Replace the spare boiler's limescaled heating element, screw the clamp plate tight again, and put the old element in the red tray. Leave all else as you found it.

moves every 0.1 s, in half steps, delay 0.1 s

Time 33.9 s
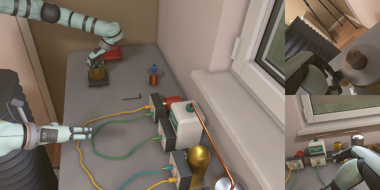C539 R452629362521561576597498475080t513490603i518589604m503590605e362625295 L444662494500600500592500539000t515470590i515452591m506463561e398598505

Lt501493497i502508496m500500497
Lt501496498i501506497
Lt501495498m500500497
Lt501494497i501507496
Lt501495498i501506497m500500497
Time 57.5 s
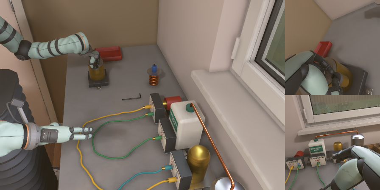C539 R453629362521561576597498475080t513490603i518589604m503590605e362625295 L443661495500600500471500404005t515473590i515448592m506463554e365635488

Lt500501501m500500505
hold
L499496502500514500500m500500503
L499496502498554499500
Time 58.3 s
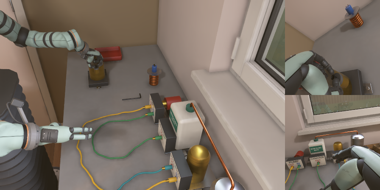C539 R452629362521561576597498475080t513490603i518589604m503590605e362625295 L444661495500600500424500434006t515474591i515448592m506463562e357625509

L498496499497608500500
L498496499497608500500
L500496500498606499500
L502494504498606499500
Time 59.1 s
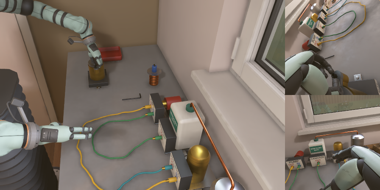C539 R452629363521562576597498475080t513490603i518589604m503590605e362625295 L444662495499600501437498578006t515474591i515448592m506463562e363598528

L501496496498606499500
L499496494500608500500
L498496496502608501500
L497496498502606501500
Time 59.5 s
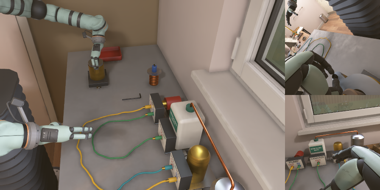C539 R452629363521562576597498475080t513490603i518589604m503590605e362625295 L444661495501600499513501599006t515474591i515448592m506463562e380600519

L497496498502606501500
L497496498503608500500
L497496498504594501500t500496500i500504500
L498496499504554501500t500495500i500505500
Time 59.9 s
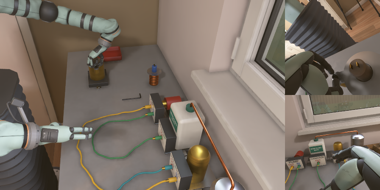C539 R453629363521561576597498475080t513490603i518589604m503590605e362625295 L444661494501600498580500559006t515474591i515448592m506463562e395598508

Li500505500
Lt500497500i500500499
Lt500501499i500502499
Lt501495496i502507496m500500498
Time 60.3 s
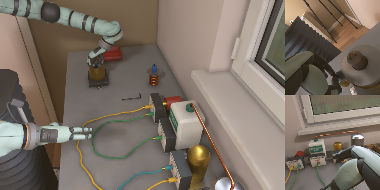C539 R452629362521561576597498475080t513490603i518589604m503590605e362625295 L444661494500600500592500539000t515470591i515451592m506463562e398597505

Lt502489493i503512493m500500497
Li503513493
Lt502489494m500500497
Lt501488493i503514491
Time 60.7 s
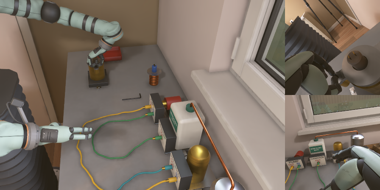C539 R452629362521561576597498475080t513490603i518589604m503590605e362625295 L444661494500600500592500539000t515469590i515452591m506463560e398597505

Lm500500497
hold
Lm500500497
L498498503500486500500
L498498503500442500500
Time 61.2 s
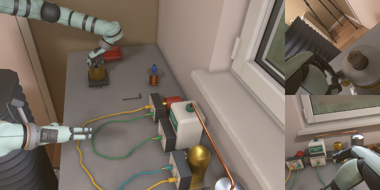C539 R452629362521561576597498475080t513490603i518589604m503590605e362625295 L444661494500600500592500539000t516469590i516452592m506463556e398597505

L498500503500400500500m500500498
L498500503500384500500
L496500505500380500500
L496500505500380500500
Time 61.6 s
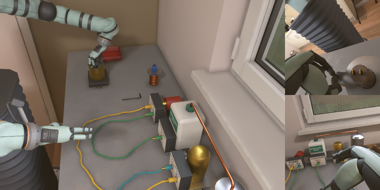C539 R453629362521561576597498475080t513490603i518589604m503590605e362625295 L444661494500600501561500579000t515469590i516452592m506463554e390599513

L496500505500380497500
L495500504500380497500
L495500504498382499500
L496500502500386500500
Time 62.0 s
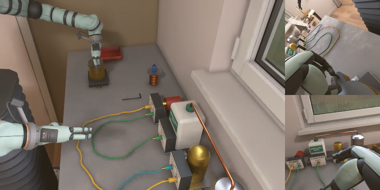C539 R452629362521561576597498475080t513490603i518589604m503590605e362625295 L445661495500600501466499594000t515469590i516452592m506463553e369601525

L494500501500390500500
L494502495498392499500e445538494
L494502495498390496500e449584465
L494500498500384497500e469594448
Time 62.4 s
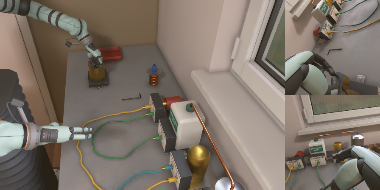C539 R453629363521561576597498475080t513490603i518589604m503590605e362625295 L444661495498600501407498538000t514469589i516452592m506463553e356601528

L497500498501380498500
L498500496502380497500
L498500496502380497500
L498500496501380498500
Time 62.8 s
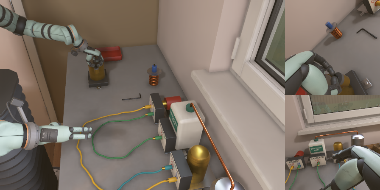C539 R452629363521561576597498475080t513490603i518589604m503590605e362625295 L444661495499600499407499463000t514469589i516452592m506463553e354621514

L498500496503386500500t502490495i502511492m500499500
L498500496503424502500t501496498i501505497m500499500
L498500496502470501500t500501500i500499500m500501500
Lm500501500
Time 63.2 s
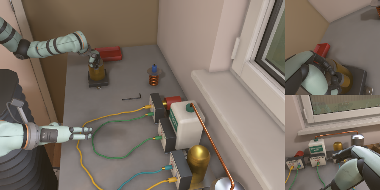C539 R452629362521561576597498475080t513490603i518589604m503590605e362625295 L443661495500600499469499405000t515469589i516452592m506462553e364635488

Lt500503500i500498500
Lt500503500i500497500
hold
Li499498500m500500502
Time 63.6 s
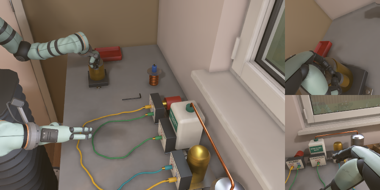C539 R453629363521561576597498475080t513490603i518589604m503590605e362625295 L443661495500600500471500404002t514471589i516450591m506463553e365636487

Lt500501501m500500505
Lm500500506
Lm500500505
Lm499500504
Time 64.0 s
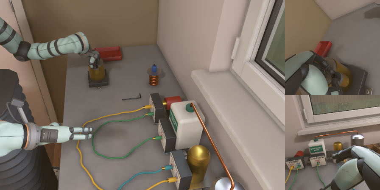C539 R453629362521561576597498475080t513490603i518589604m503590605e362625295 L443661495500600500471500404005t514473590i515448592m506463556e365636486

Lm499500503
L499494502t501502500i500499500
L499474502500502500500
L499450502500508500500
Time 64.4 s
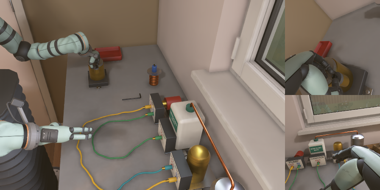C539 R453629362521561576597498475080t513490603i518589604m503590605e362625295 L443661495500600500471500404005t514473590i515448592m505464561e365636486

L497444508500528500500e495488531
L495452514500552500500e478474578
L495472521500576500500e456454614
L494490525500592500500e440434629
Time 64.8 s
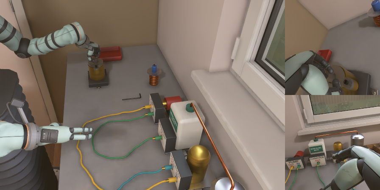C539 R453629362521561576597498475080t513490603i518589604m503590605e362625295 L443651496500600500452500412007t515475590i515447592m505463562e363633494

L493496527497598500500
L494496525497602500500
L494498525498602499500
L494496525498600499500
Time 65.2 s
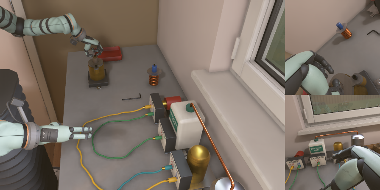C539 R452629363521561576597498475080t513490603i518589604m503590605e362625295 L442650501499600500406499466007t515475590i515447592m505463562e351617518

L494496525498600499500e492440541
L495496526498600499500e512460524
L496496529497600500500e533476509
L495496526497600500500e551488498
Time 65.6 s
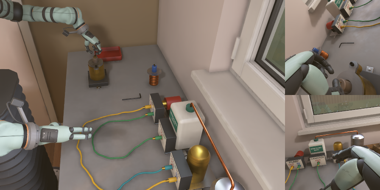C539 R452629363521561576597498475080t513490603i518589604m503590605e362626295 L441650507499600501409499541007t515475590i515447592m505463562e349605527

L495496524498600499500
L495496521498600499500
L495494521500600500500
L493496522502600501500
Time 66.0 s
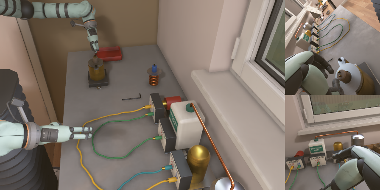C539 R452629363521562576597498475080t513490603i518589604m503590605e362625295 L440650512500600500462500592007t515475590i515447592m505463562e362602526

L495496524502600501500
L493496522502600501500
L493500522502596501500
L495508521502588501500
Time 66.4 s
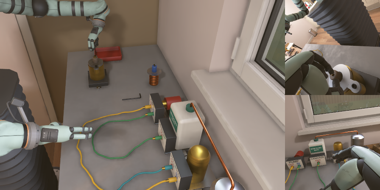C539 R453629363521562576597498475080t513490603i518589604m503590605e362625295 L439650518501600499536501593007t515475590i515447592m505463562e381597520

L496532512504558501500
L496554505504526501500e533516462
L496552502e526514467
L497536500e518510476
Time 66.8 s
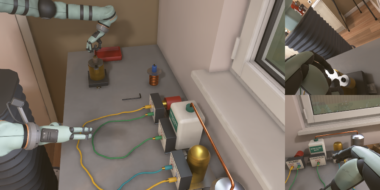C539 R453629362521561576597498475080t513490603i518589604m503590605e362625295 L439657521500600499572501569007t515475590i515447592m505463562e392597512

L498516499503502500500
L498502499
hold
hold
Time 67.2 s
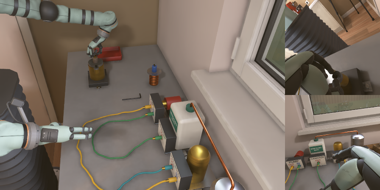C539 R452629363521561576597498475080t513490603i518589604m503590605e362625295 L439662521500600500574500568007t515475590i515447592m505463562e394598509

hold
hold
L497496498
L495496496
hold
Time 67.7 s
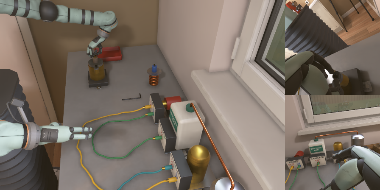C539 R453629363521561576597498475080t513490603i518589604m503590605e362625295 L439662521500600500573500568007t515475590i515447592m505463562e394598510

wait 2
Lt499495500i500505500
hold
Li501505500
Li500505500
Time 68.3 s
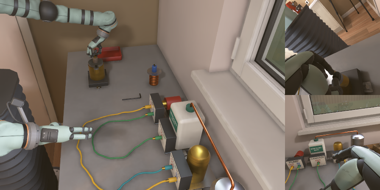C539 R452629363521561576597498475080t513490603i518589604m503590605e362625295 L439662521500600500573500568002t514471590i515450592m505464562e393598510

Lt500498501i500505500
Lt500501500i500502499
Lt501495497i501507495m500500499
Lt502489493i503512491m500500497
Lt502487492i503513490
Lt502486492i503515490m500500497
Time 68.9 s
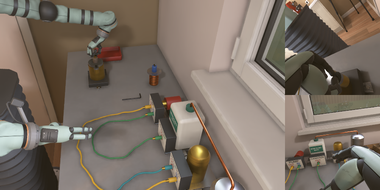C539 R452629362521561576597498475080t513490603i518589604m503590605e362625295 L438662520500600500573500568000t514470590i515453592m505464560e393598510

Lm500500497
hold
Lm500500497
L499498502500480500500
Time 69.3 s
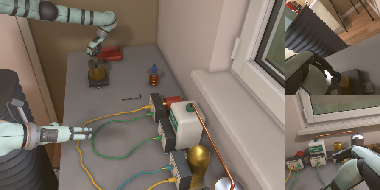C539 R452629362521561576597498475080t513490603i518589604m503590605e362625295 L438662520500600500573500568000t514470590i516453592m505463557e393598510

L499498502500436500500
L499498502500404500500m500499498
L499500502498394499500
L499500502498392499500
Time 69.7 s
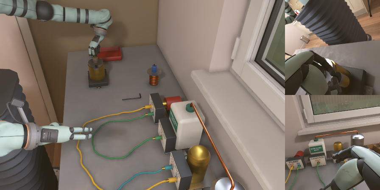C539 R453629362521561576597498475080t513490603i518589604m503590605e362625295 L439662521500600500531500595000t514470590i516453592m505463554e387600515

L498500503500390500500
L496500502500390500500
L496500502501392498500
L496500502501392498500
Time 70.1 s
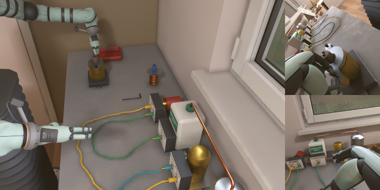C539 R452629362521561576597498475080t513490603i518589604m503590605e362625295 L439662521499600500451499587000t514470590i516453592m505462553e365604524

L494500501500390497500
L494500501500390497500
L494502498498394499500
L494502495498394499500e469532485
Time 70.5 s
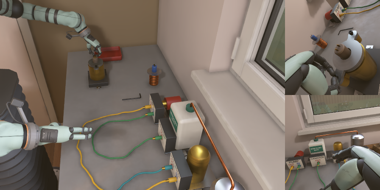C539 R452629362521561576597498475080t513490603i518589604m503590605e362625295 L439662522499600501406499533000t514470590i516453592m505462553e347602529

L495500494498392499500e483566463
L496500495500390497500e505582446
L496500495502390497500
L498500493501390498500
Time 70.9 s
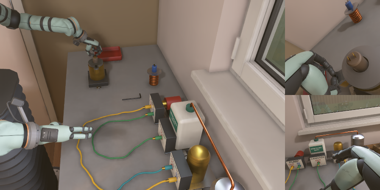C539 R452629363521562576597498475080t513490603i518589604m503590605e362625295 L438662522500600499416499446000t514469590i516453592m505462553e344613523

L499500494500392500500
L499500494502412501500t502492497i501509495
L499500494502454501500t500499500i500501500
Lt500501500i500499500
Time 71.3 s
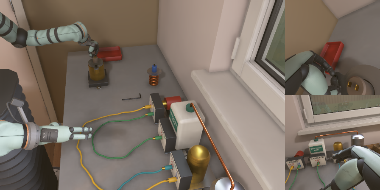C539 R452629363521561576597498475080t513490603i518589604m503590605e362625295 L438662521500600500469500405000t513469590i515452592m505462553e355628505

Lt500502500i500499500
Lt500503500i500498499
Lt500504500i500497500
Lt500502500
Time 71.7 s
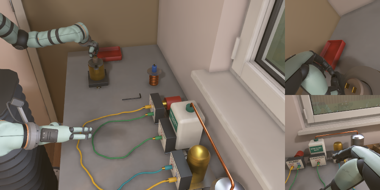C539 R452629363521561576597498475080t513490603i518589604m503590605e362625295 L438662521500600500471500404003t513471590i515450592m505462553e357629503

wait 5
L499496502
hold
Li500499500m500501503
Lt501501501m500500505
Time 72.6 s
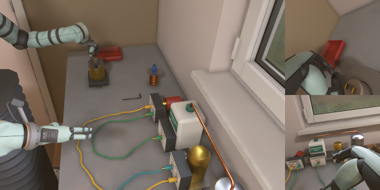C539 R453629362521561576597498475080t513490603i518589604m503590605e362625295 L438662521500600500471500404005t513473590i515448592m505462553e357629503

Lm500500505
L498498499501504498500m500500505
L500498500501540498500m500501504
L499496502500582500500i499500499
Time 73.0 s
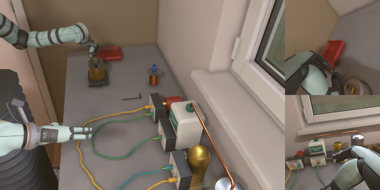C539 R453629363521561576597498475080t513490603i518589604m503590605e362625295 L438662521500600500470500405006t514474590i515447592m505463559e356629503

L496498502497602500500m500500502
L498498503497608500500
L500496500498608499500
L500496497498608499500
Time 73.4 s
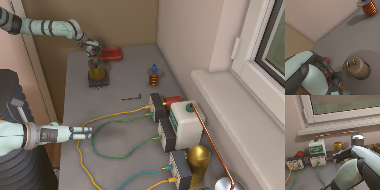C539 R452629363521561576597498475080t513490603i518589604m503590605e362625295 L438662521499600500416500446006t514474591i515447591m505464562e345615520

L500496500497608500500
L499496504497606500500
L501496506498604499500
L503494502498606499500i500500501
